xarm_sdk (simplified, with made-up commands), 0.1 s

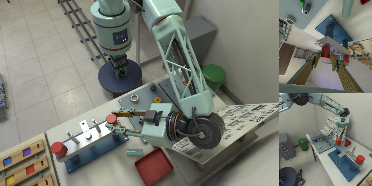R 853 -361 179, -67 -56 -49, 64 -77 0, 47. Base. Camera 1126 -412 764, -48 28 -83, 51 86 0
arm.set_servo_cartesian([852.6, -360.9, 178.8, -179.6, 60.6, 40.3])
arm.set_gripper_position(227)
base.move(0.0, 0.0, 0.0)

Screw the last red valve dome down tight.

arm.set_servo_cartesian([851.5, -360.6, 177.8, -179.8, 58.0, 40.1])
